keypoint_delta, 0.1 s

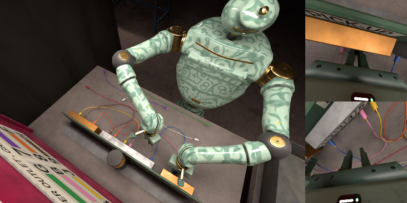R 4 735 209, -7 100 -6, -57 1 82, 24. L 141 786 56, -14 96 -24, -86 0 51, 11. Base. Camera 842, 3 85 52, 100 -4 0

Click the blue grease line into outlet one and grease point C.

R500500500 L501501501489499507510499494 B500500500
